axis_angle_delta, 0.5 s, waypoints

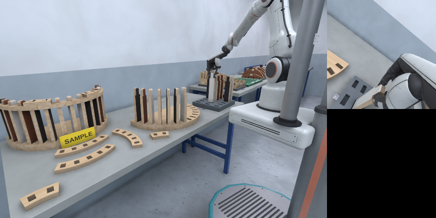R 652 -173 226, 1 0 -100, 97 25 1, 6, tips 21 46 176, 22 86 178, 9 62 94, -14 58 83, -30 58 75. Base. Camera -341 849 402, 83 -47 -31, -50 -87 -2

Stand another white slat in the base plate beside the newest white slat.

position: -3.2 5.9 3.7; rotation: -0.09 0.98 0.19 0.2; gripper: 0.0; thumb: 0.1 1.0 -0.3; index: 0.1 -1.1 -0.4; middle: 0.0 0.1 -0.5; ring: -0.1 0.2 -0.3; little: 0.0 0.1 -0.3
base: 0.0 0.0 0.0
